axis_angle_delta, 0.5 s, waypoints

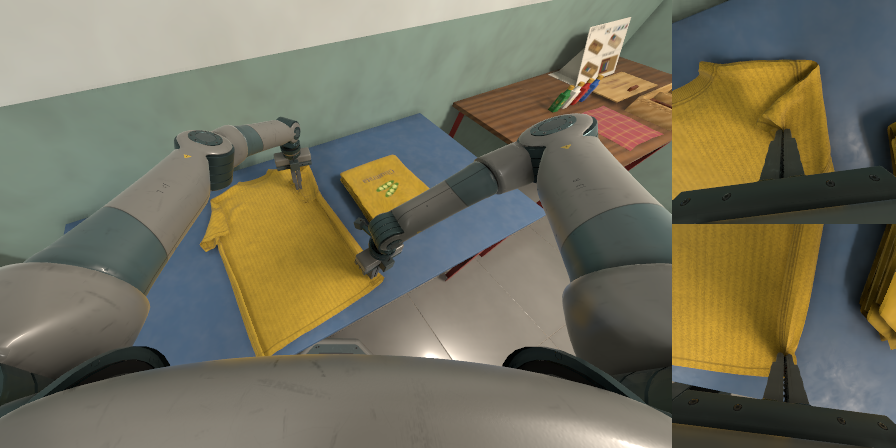R 399 -118 18, 0 0 -100, 52 -85 0, 3. L 785 158 18, 0 0 -100, 28 -96 0, 2. Base. Head 0 56. Camera 128 -1 713, 56 0 -83, 0 -100 0

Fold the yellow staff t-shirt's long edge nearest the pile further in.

right position: -1.1 1.7 1.2; rotation: 0.13 0.07 -0.99 0.4; gripper: 0.0
left position: -2.1 2.2 1.4; rotation: -0.08 -0.10 0.99 4.2; gripper: 0.0
base: 0.0 0.0 0.0
head: 0.1 0.0
